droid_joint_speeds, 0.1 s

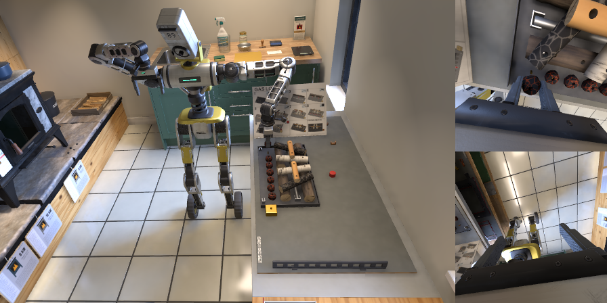R joints 148 43 -107 113 -43 97 -113, 304 -157 431, 0 0 -100, 0 -100 0, 110. L joints 42 96 -68 123 80 -67 121, 284 403 87, -1 0 -100, 100 1 -1, 33. Torso joints 466. Base. Camera 1615 348 1037, -80 -10 -60, -6 99 -9

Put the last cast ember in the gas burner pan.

[0.00, 0.00, 0.00, 0.00, 0.00, 0.00, 0.00, 0.00, -0.10, -0.11, -0.10, -0.07, -0.16, 0.14, 0.07, 1.00, 0.000, 0.000, 0.000, 0.00]
